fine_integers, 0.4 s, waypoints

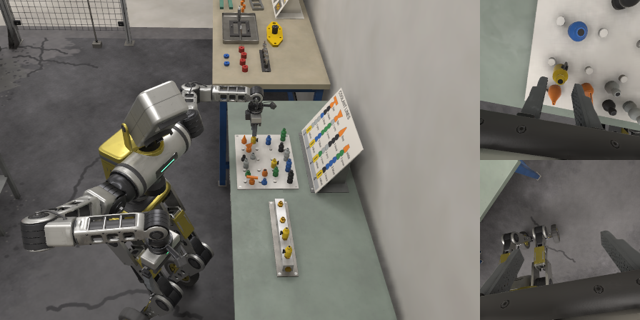R 334 -315 1094, 0 0 -100, 0 -100 0, 110. L 125 619 843, 0 1 -100, 55 -83 0, 35. Base. Camera 829 -810 2193, -34 63 -70, 86 50 3
33447,-31497,109366,-31414,2,1,11000,12546,61864,84255,-30048,-9011,-46,3547,0,0,0

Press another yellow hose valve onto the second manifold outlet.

33432,-31501,109379,-31416,1,0,11000,12659,61896,78972,-30045,-9016,-46,3547,-20,3,-2
